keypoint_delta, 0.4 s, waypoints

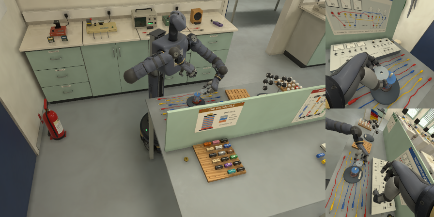R 203 889 1238, 1 99 11, 99 0 -13, 40, tips 15 9 116, 15 85 117, 7 43 74, -10 40 66, -22 39 60. L 366 1098 1333, -72 70 -3, -4 0 100, 29, tips 15 -16 124, 15 -76 126, 6 -45 64, -10 -42 58, -21 -41 52. Base. Camera 1238, 2 70 71, 100 -3 0

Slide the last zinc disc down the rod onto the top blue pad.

R500500500496500501505500500t500500500i500501501m500500500r500500500l500500500 L475499505501501486500501515t500493499i500508499m500500500r500500500l500500500 B500500500
